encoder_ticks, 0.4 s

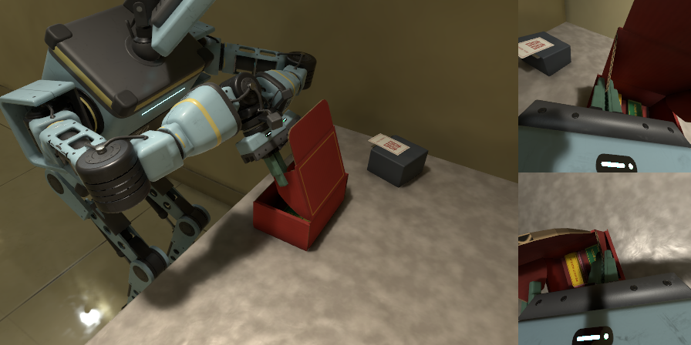R joints 136 25 -85 108 67 -95 93, 572 -77 166, 57 -7 -82, -19 -98 -5, 3. L joints 116 32 -86 128 12 -98 91, 575 102 140, 94 3 -34, 4 -100 4, 3. Torso joints 265. Base. Camera 873 -723 727, -39 69 -61, 87 49 0
3597,2328,1077,3281,2808,962,3106,3,3364,2416,1069,3510,2184,930,3083,3,265,0,0,2048

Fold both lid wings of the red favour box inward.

3583,2346,985,3448,2593,960,3207,16,3309,2458,930,3535,1877,995,3146,0,265,0,0,2048
